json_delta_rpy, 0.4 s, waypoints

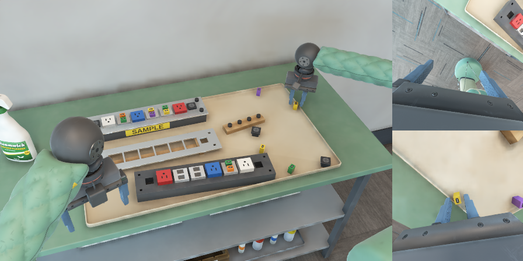R 787 -523 40, 0 0 -100, 75 67 0, 30. L 545 344 313, 0 0 -100, 0 -100 0, 110. Camera 52 432 1004, 59 -40 -70, -55 -83 1

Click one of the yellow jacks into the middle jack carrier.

{"right": {"position": {"x": 0.0, "y": 0.4, "z": -4.8}, "grip": 0.00}, "left": {"position": {"x": -0.3, "y": 0.0, "z": 0.1}, "rotation": {"roll": 0.0, "pitch": -0.1, "yaw": 0.0}}}
